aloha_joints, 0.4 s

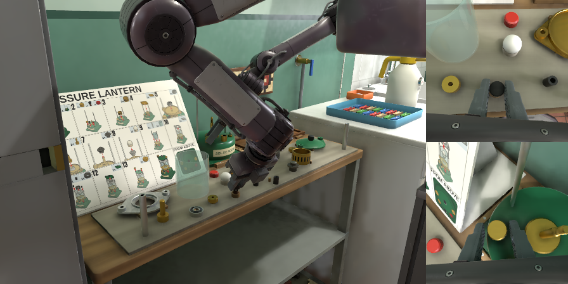R joints 70 16 -108 77 -25 -17 -91, 544 77 86, 37 45 -81, 78 -63 1, 34. L joints 46 58 -128 119 40 -52 -111, 314 183 44, 58 -8 -81, -14 -99 0, 20. Torso joints 835. Base. Camera -242 740 433, 72 -61 -33, -65 -76 0
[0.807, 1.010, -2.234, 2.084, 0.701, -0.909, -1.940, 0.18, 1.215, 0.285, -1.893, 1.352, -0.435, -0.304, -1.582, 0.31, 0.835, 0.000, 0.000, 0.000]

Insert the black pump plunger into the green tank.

[0.806, 1.009, -2.234, 2.083, 0.702, -0.908, -1.940, 0.13, 1.256, 0.283, -1.931, 1.287, -0.426, -0.078, -1.752, 0.13, 0.835, 0.000, 0.000, 0.000]
